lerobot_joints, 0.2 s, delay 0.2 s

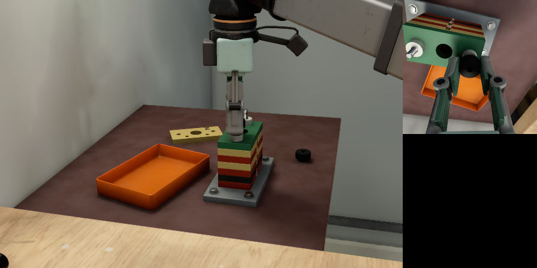R joints 30 103 142 142 0 -103 -45, 676 -368 124, 1 0 -100, -25 97 0, 25. Torso joints 513. Base. Camera 490 371 399, 29 -89 -36, -95 -30 -3
{"j1.pos": 30.5, "j2.pos": 103.1, "j3.pos": 141.7, "j4.pos": 141.7, "j5.pos": 0.1, "j6.pos": -102.6, "j7.pos": -45.2, "grip.pos": 26, "t1.pos": 513.2, "forward.pos": 0.0, "left.pos": 0.0, "turn_left.pos": 0.0}

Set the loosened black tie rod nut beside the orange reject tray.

{"j1.pos": 30.5, "j2.pos": 103.2, "j3.pos": 141.3, "j4.pos": 141.3, "j5.pos": 0.2, "j6.pos": -103.4, "j7.pos": -106.9, "grip.pos": 20, "t1.pos": 513.2, "forward.pos": 0.0, "left.pos": 0.0, "turn_left.pos": 0.0}
